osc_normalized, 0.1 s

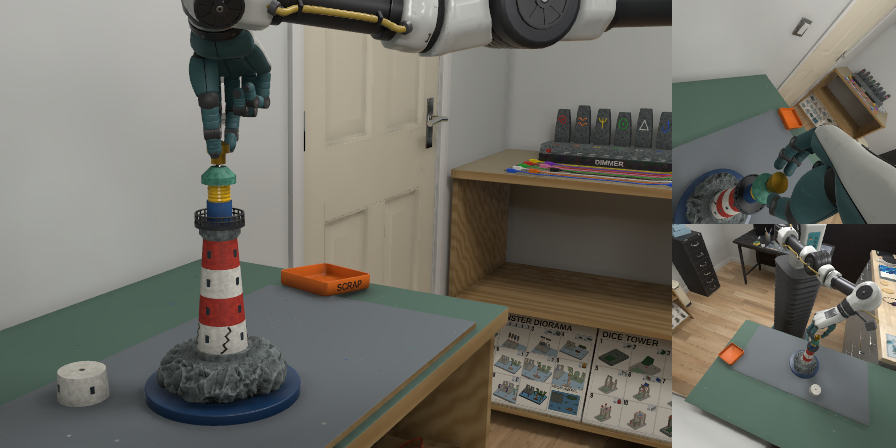R 624 -294 1150, 0 -1 -100, -35 -94 1, 27, tips 15 26 124, 24 68 126, 7 68 125, -10 40 66, -21 39 60. Base. Camera 764 618 1268, -28 -93 -22, -96 29 1

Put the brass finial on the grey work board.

[0.002, 0.000, 0.001, -0.003, -0.011, 0.010, 0.55, 0.001, 0.030, 0.000, 0.000, -0.038, 0.000, 0.000, -0.025, 0.006, 0.000, 0.000, 0.000, 0.000, 0.000, 0.000, 0.000, 0.000, 0.000]
